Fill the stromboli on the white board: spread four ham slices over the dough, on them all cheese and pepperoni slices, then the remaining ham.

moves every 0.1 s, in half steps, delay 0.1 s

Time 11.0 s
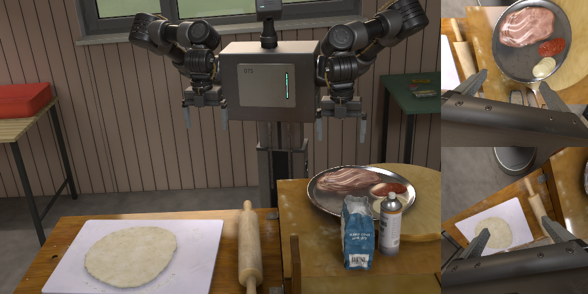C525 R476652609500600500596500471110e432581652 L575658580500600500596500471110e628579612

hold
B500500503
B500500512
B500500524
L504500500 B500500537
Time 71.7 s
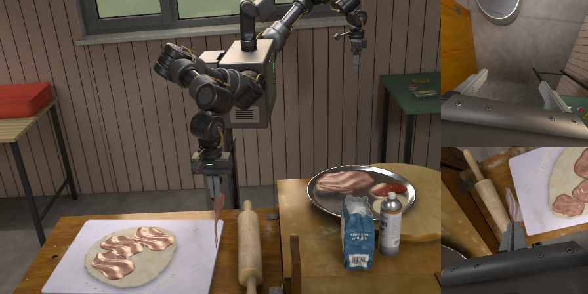C525 R476685557501600501402500521003e456599613 L637669790500600500520500598110e600590840

R334566499
R339576505
R357586515
R377592522
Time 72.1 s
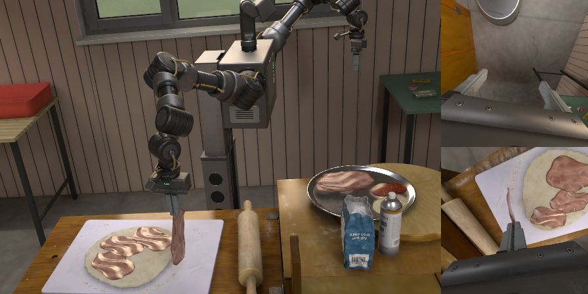C525 R446698557501600501403500525003e447606616 L637669790500600500520500598110e600590840

R391596525498500501500e454568515
R397594524496500500500e456572514
R400592525495500498500e458574518
R399588528491500495500
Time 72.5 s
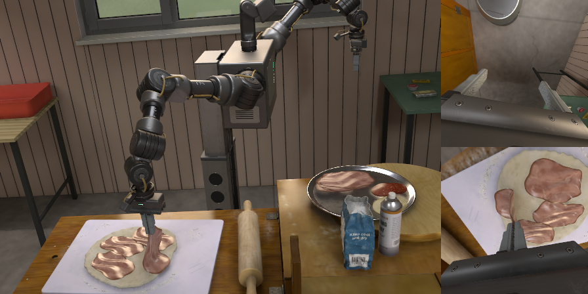C525 R425717562502600500403502525003e438619618 L637669790500600500520500598110e600590840

R401580527487500490500
R404570525484500487500
R422552520486500488500
R445534515490500491516
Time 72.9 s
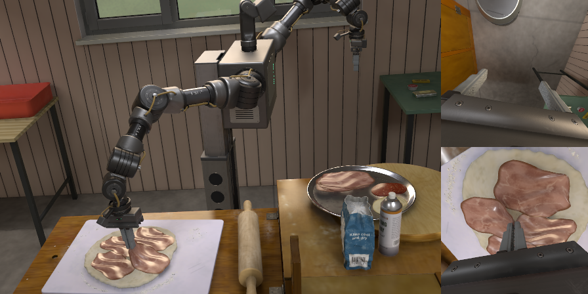C525 R407732567509599492404511525003e431633623 L637669790500600500520500598110e600590840

R473516507494500496500
hold
hold
hold
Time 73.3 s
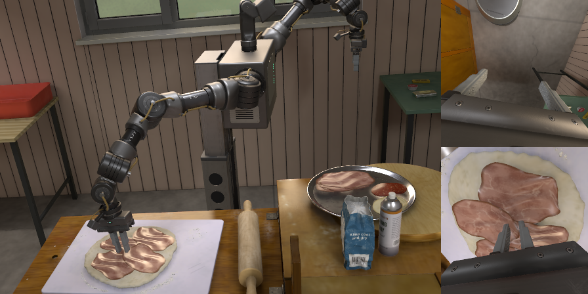C525 R402735568512599488404515524019e429639625 L637669790500600500520500598110e600590840

hold
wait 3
R501500497
hold
hold
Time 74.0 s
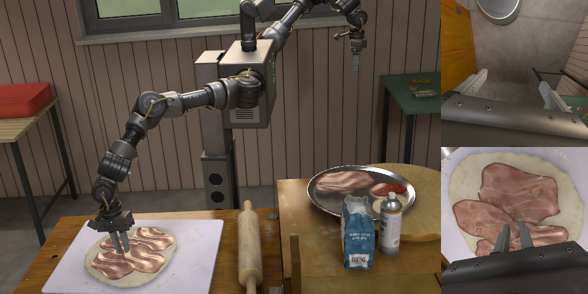C525 R402735568512599488404514524019e429639625 L637669790500600500520500598110e600590840

hold
R506484499503500503500
R517464499507500506500e503470501
R542436497511500511500e512440497
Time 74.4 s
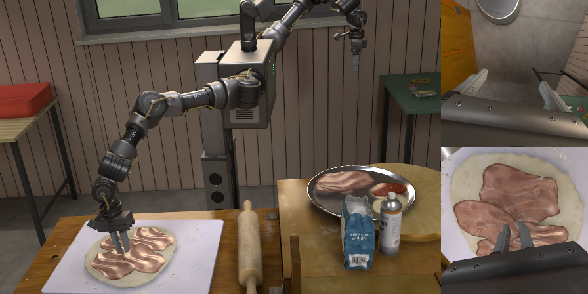C525 R402733568511599489404513524019e429639624 L637669790500600500520500598110e600590840

R572418496514500513500
R610418493514498513500
R639432489511496511500
R654444489507492506500
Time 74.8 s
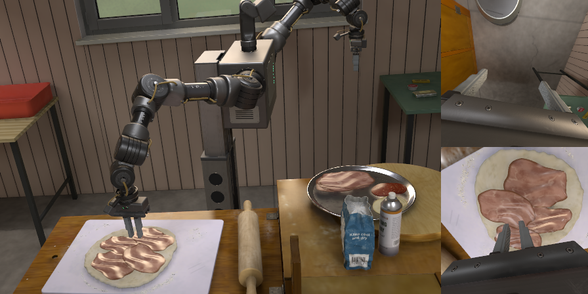C525 R418719567502600498403503524019e432625623 L637669790500600500520500598110e600590840

R658448487503488503500
R658450487502482499500
R662452488500476500500e537466474
R665454489501472497500
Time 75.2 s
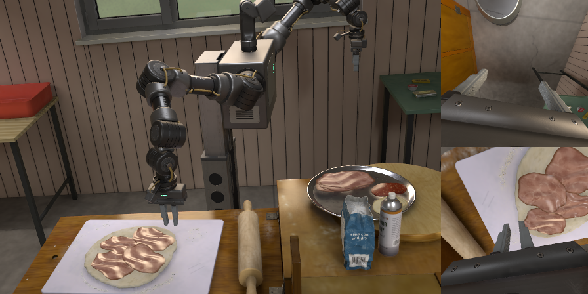C525 R448709564500600500401500516019e439613621 L637669790500600500520500598110e600590840

R664456491501470497500
R664460493501466497500
R665464495499462498500
R668468496501460497500e573492441
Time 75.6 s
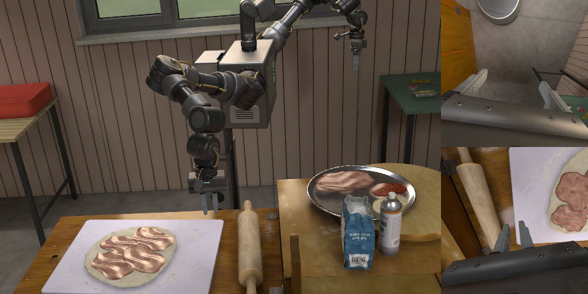C525 R479700563500600500400500494019e448608613 L637669790500600500520500598110e600590840

R667472499502460499500e580500438
R668476501502460499500
R668480501500460500500
R668484502499462498500
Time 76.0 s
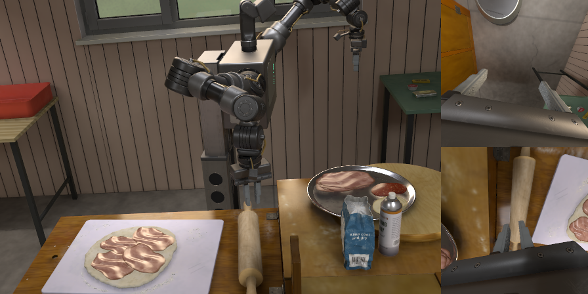C525 R511695562500600500405500468019e464607602 L637669790500600500520500598110e600590840

R665488506499464498500
R654492509501468497500
R638496509501474497500
R631498507499478498500
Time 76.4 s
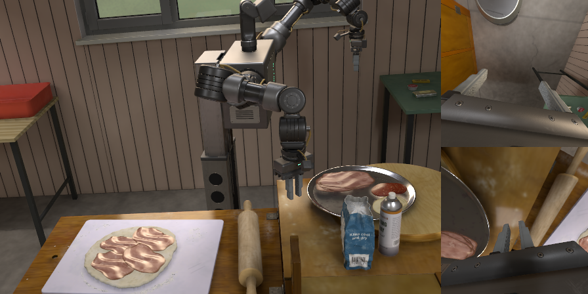C525 R541693564500600500415500447019e485610591 L637669790500600500520500598110e600590840

R627498507499480498500e620474495
R630500510499482498500e629454513
R642500512499484498500
R657504516499486498500
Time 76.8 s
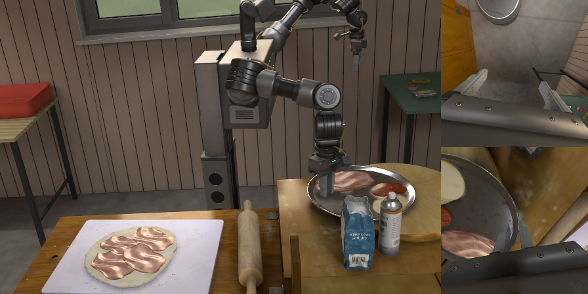C525 R565694565499600500422500437019e508607589 L637669790500600500520500598110e600590840

R658508513497490499500
R646514512496496502500e647510535
R627522511494498502500
R609530510493500503500
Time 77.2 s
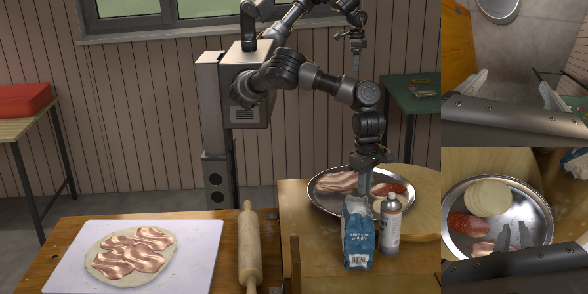C525 R594696568498600499426498433019e538605595 L637669790500600500520500598110e600590840

R584532508493500503500
R561526507494500502500
R534516503
R515506500
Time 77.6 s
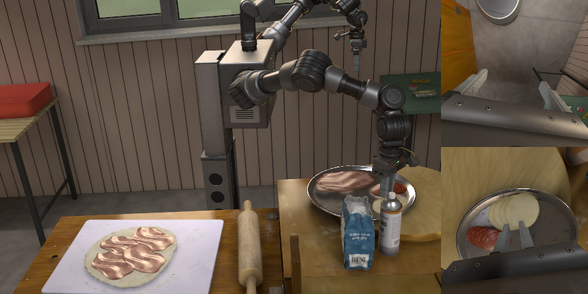C525 R609702570495600496426493433019e557610601 L637669790500600500520500598110e600590840

hold
hold
hold
hold
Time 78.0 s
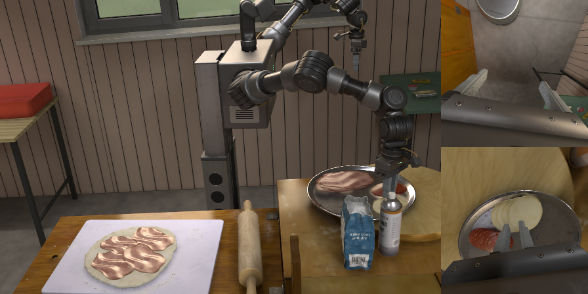C525 R610703570495600495426494433019e559611602 L637669790500600500520500598110e600590840

hold
R502500499
R506502498
R509504496
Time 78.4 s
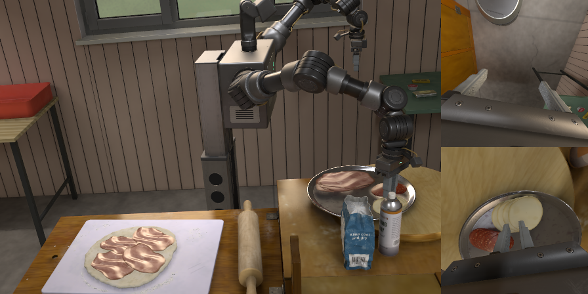C525 R610703570495600495426494433019e559611602 L637669790500600500520500598110e600590840

R510506498501498502500
R512506497
R510506498
R507506497
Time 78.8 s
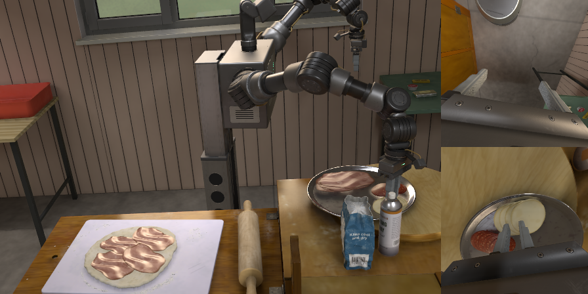C525 R612704569495600496427493432019e562613603 L637669790500600500520500598110e600590840

R504510498
R502512499
R502512499
R500512500
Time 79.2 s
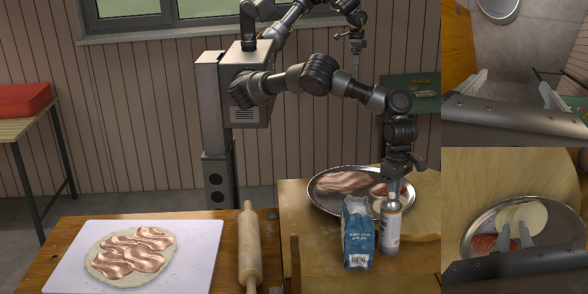C525 R613706569495600496427493432019e564614604 L637669790500600500520500598110e600590840

R500512500
R500512500
R500498500
hold
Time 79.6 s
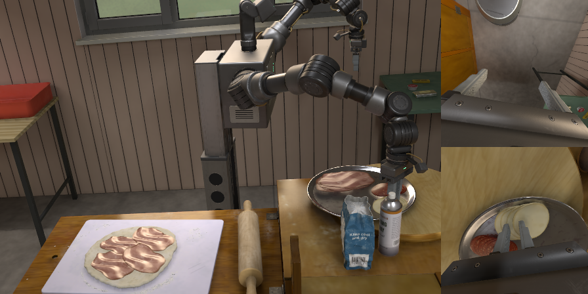C525 R613707569495600495426493433019e564615603 L637669790500600500520500598110e600590840

hold
hold
R498500501
hold
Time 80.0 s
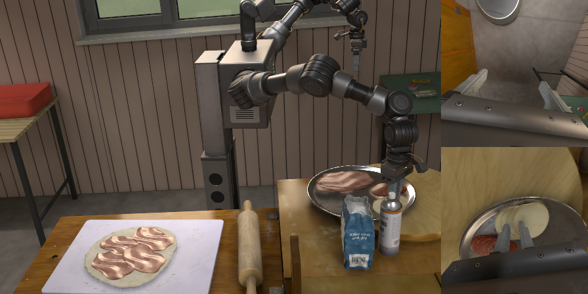C525 R613706569495600496427493433019e564615604 L637669790500600500520500598110e600590840

hold
R500504500
R497504497
R492504492
R489504489498500501481
hold
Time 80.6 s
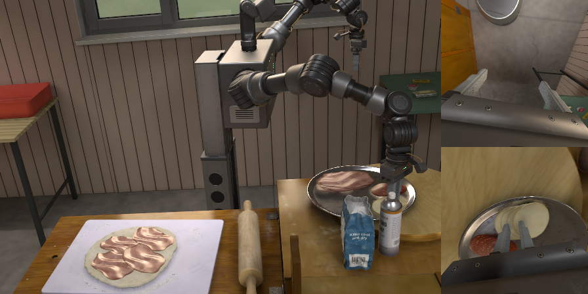C525 R612707568495600496427493432019e563615603 L637669790500600500520500598110e600590840

hold
hold
hold
hold
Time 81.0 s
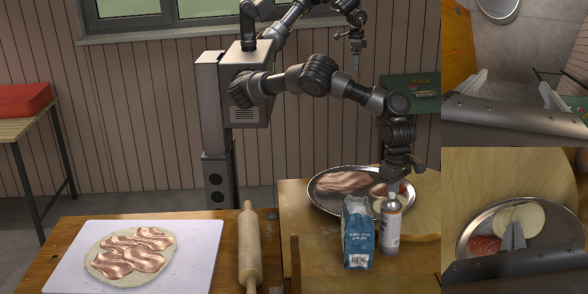C525 R611707567495600495427492433002e563615603 L637669790500600500520500598110e600590840

R500500500
R500490500
R499480498
R499470498
R497470499
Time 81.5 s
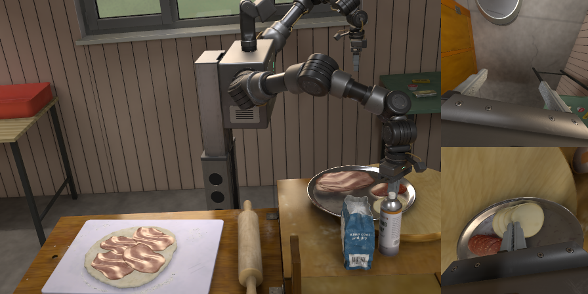C525 R612705567495600495427493432002e563614603 L637669790500600500520500598110e600590840

R498480501
hold
hold
hold
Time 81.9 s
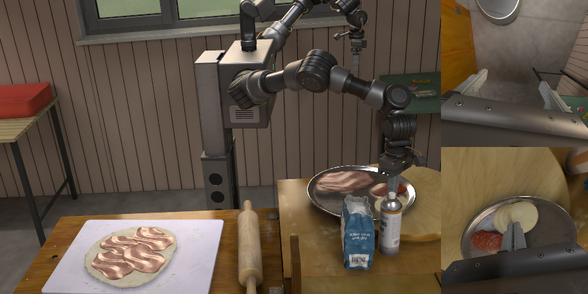C525 R611701567494600495427492433002e562612604 L637669790500600500520500598110e600590840

hold
R496482500502500499500
R487460501503500497500
R473424498506500493500
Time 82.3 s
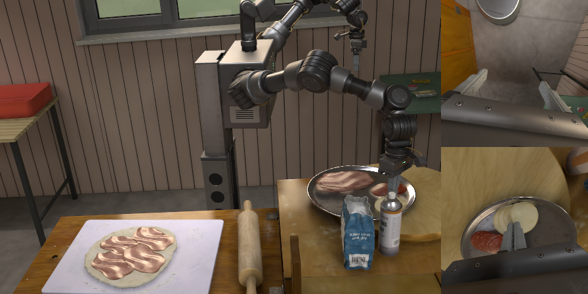C525 R611700567494600495427493433002e562611604 L637669790500600500520500598110e600590840

R451402497508500492500
R414410493508504492500
R378440489505506496500
R350478485504512498500
